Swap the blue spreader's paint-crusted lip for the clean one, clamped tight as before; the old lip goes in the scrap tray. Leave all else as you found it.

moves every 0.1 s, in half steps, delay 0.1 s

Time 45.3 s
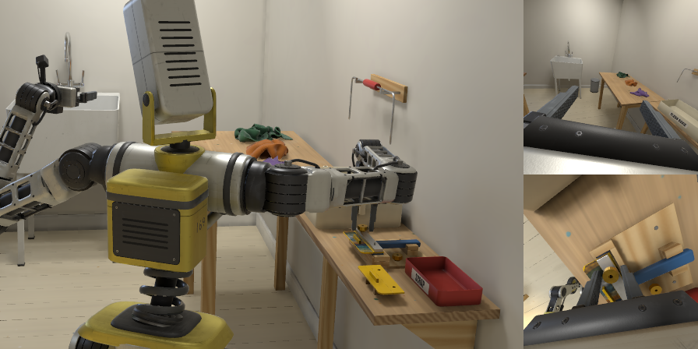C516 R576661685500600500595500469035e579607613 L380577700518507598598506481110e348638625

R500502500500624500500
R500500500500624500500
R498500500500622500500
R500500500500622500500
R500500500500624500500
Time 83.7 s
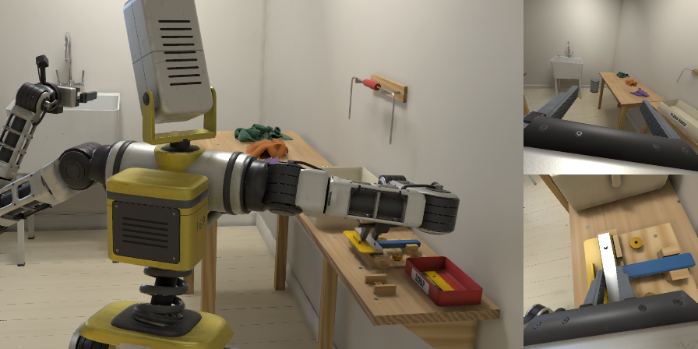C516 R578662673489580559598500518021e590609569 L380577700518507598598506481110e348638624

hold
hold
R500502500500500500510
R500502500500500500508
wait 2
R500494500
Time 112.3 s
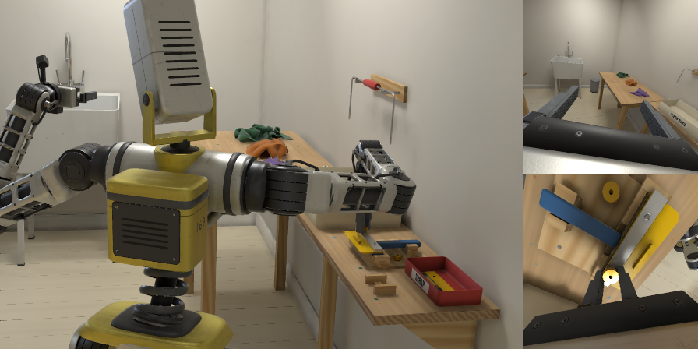C516 R576662685500600500438501422025e578613613 L380577700518507598598506481110e348638625

hold
R500500500500500500510
hold
hold
hold
R500500500500496500500
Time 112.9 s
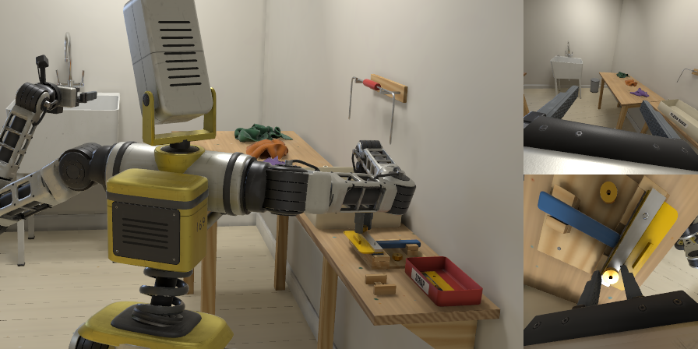C516 R576662685500600500437500422034e578613613 L380577700518507598598506481110e348638625

R500494500500478500500
R500488500500456500500
R500480500500426500500
R500476500500402500500
R502476498500392500500
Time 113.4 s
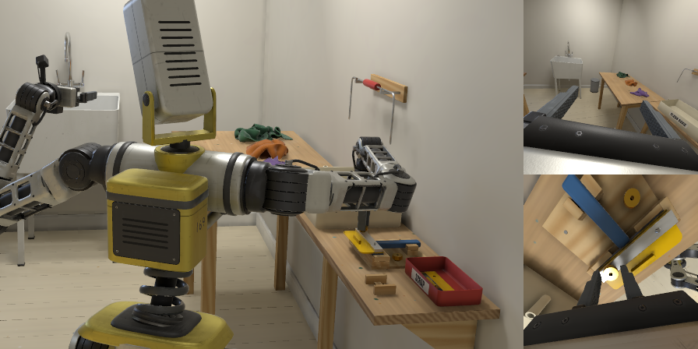C516 R576658685500600500483500401034e578611613 L380577700518507598598506481110e348638625

R506478494500390500500
R513488483500388500500
R521498475500388500500
R529506469500388500500
R530510464500388500500
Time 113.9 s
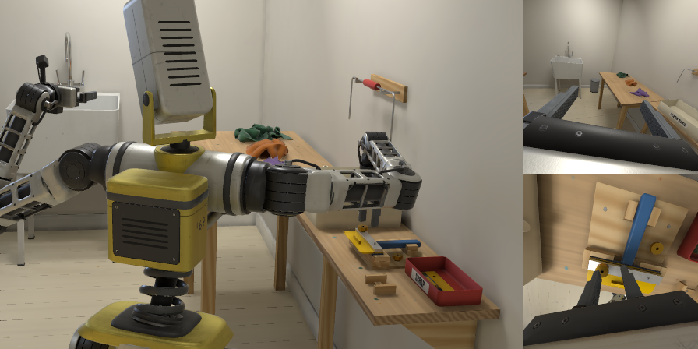C516 R580655680500600500575500434034e582609608 L380577700518507598598506481110e348638625

R532512462500388500500
R532512462500390500500
R532512462500390500500
R532512464500388498500
R532512464500388498500
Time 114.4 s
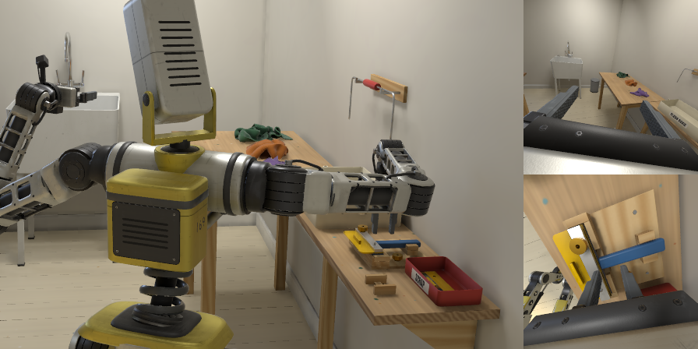C516 R589659670500600500596500528034e586609598 L380577700518507598598506481110e348638625

R532510464500390500500
R528510467500402500500
R525508473500418500500
R517506481498442500500e505490482
R509502488498464500500
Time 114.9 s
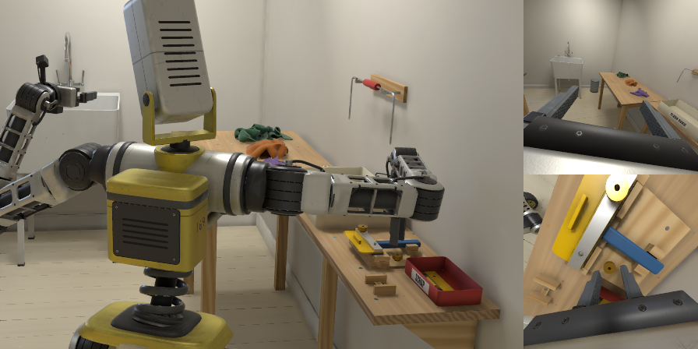C516 R595661662500600500546500589034e588608590 L380577700518507598598506481110e348638625

R504500494500482500500
hold
hold
R500500502
hold
hold
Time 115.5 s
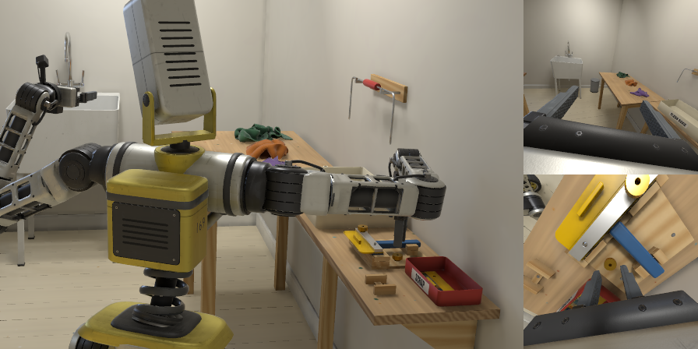C516 R596661661500600500539500592034e589608589 L380577700518507598598506481110e348638625

hold
R500520500
R498538500
R498546498
R500542498
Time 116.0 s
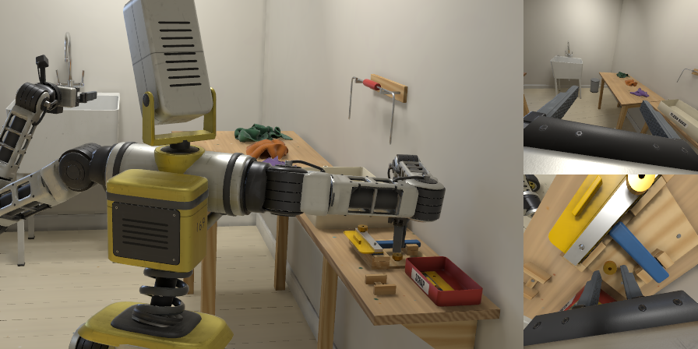C516 R596667661500600500539500592034e588610589 L380577700518507598598506481110e348638625

R500530500
R500518500
R500508500
hold
hold
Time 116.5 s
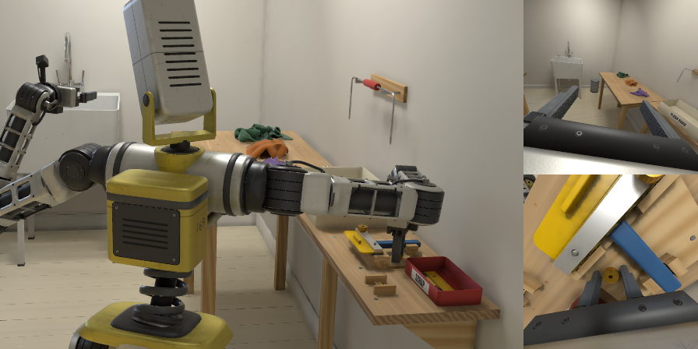C516 R596672661500600500539500592034e588611589 L380577700518507598598506481110e348638625

R500500500500500500465
hold
hold
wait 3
R500492500500498500500
R500480500500488500500
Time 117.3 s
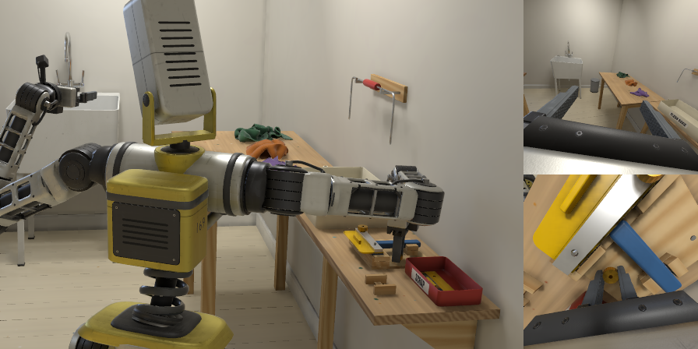C516 R596672661500600500539500592025e588611589 L380577700518507598598506481110e348638625

R500464500500456500500
R500454500500424500500
R498450502500404500500
R494454502500398500500
R482464503500396500500
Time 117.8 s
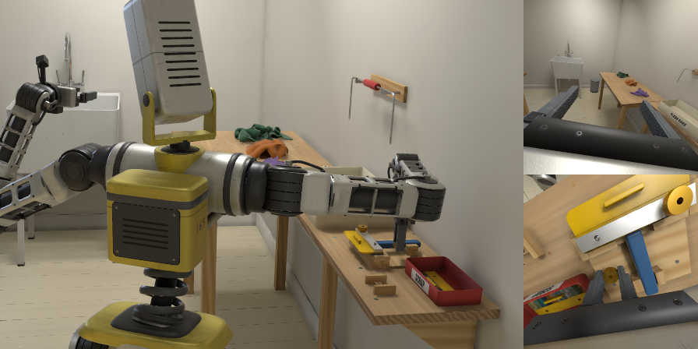C516 R595662661500600500482500598025e589608589 L380577700518507598598506481110e348638625

R470474503500394500500
R460484506498394500500
R454492508498398500500
R454496508500406500500
R460496506500418500500
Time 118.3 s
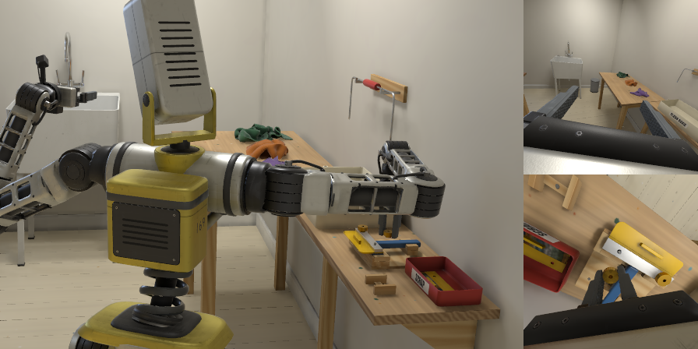C516 R586657663500600500410500543025e588607591 L380577700518507598598506481110e348638625

R472498503500442500500
R482498503500464500500
R492500502500482500500
R498500500
hold
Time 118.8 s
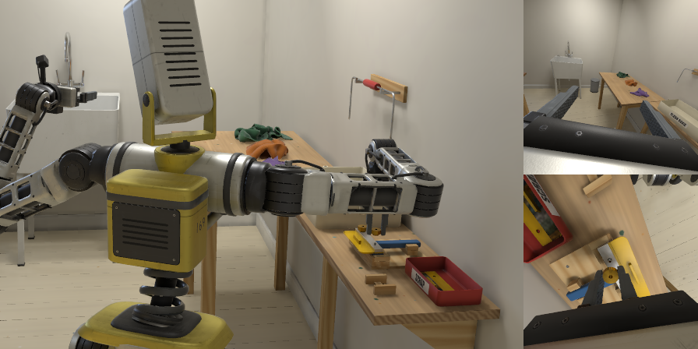C516 R581656664500600500400500505025e588608592 L380577700518507598598506481110e348638625

hold
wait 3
R500502494
R497506488500502500500
R497512484
R497514484500502502500
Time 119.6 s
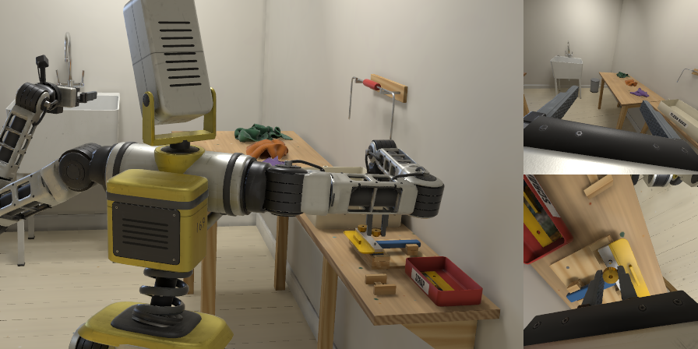C516 R580657662500600500400500506025e588608590 L380577700518507598598506481110e348638625

R499516488
R500516496
R498514500
R498510500e500494502
R500506500
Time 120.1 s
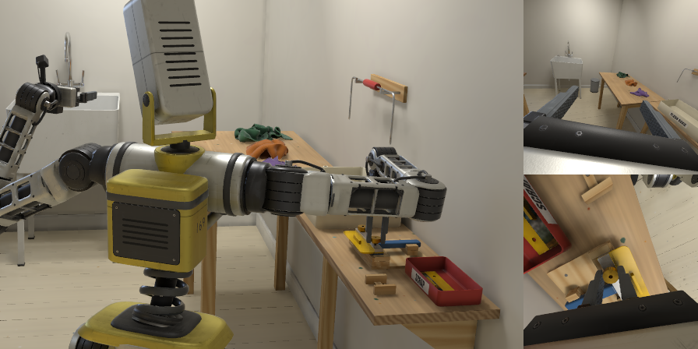C516 R580661660500600500400500507025e589608589 L380577700518507598598506481110e348638625

R500504500500500500500
hold
hold
R500504500500550500500
R500504500500600500500
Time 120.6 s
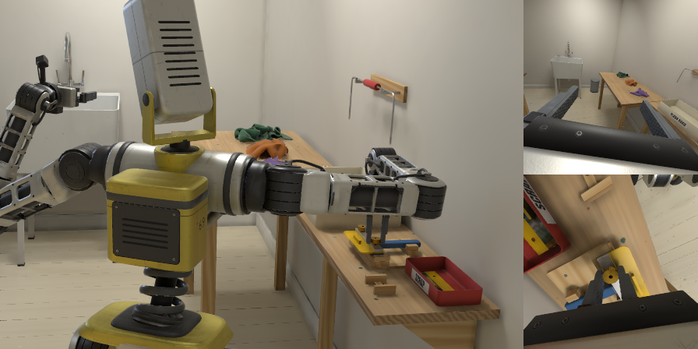C516 R580661660500600500402500520025e589608589 L380577700518507598598506481110e348638625

R500504500500622500500
R500504500500622500500
R500504500500624500500
R500504500500624500500
R500504500500624500500
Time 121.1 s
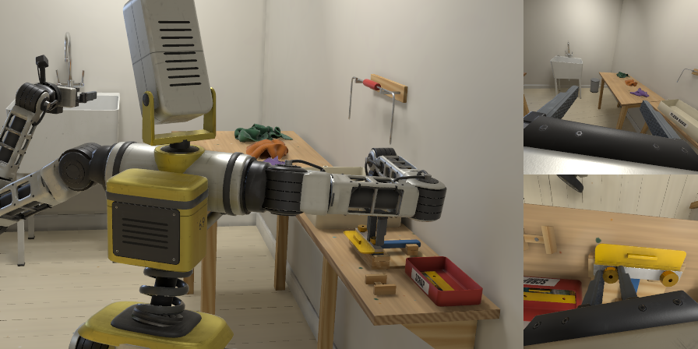C516 R580661660500600500473500596025e589609588 L380577700518507598598506481110e348638625

R500504500500624500500
R500504500500624500500e500496502
R500504500500624500500
R500504500500624502500
R500504500500624502500
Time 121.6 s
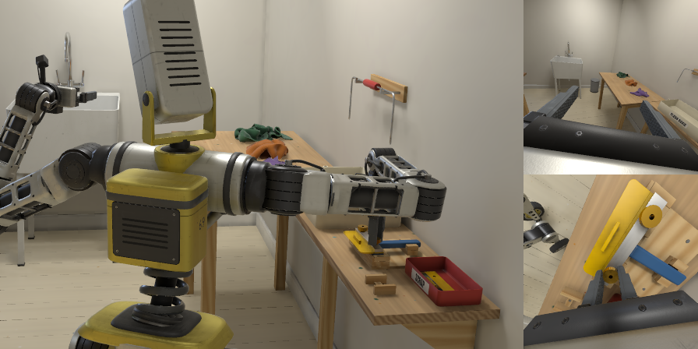C516 R580661660500600500575500566025e589609588 L380577700518507598598506481110e348638625

R500504500500624500500
R500504500498624500500
R500504500500624500500
R500504500500624500500
R500504500500624502500
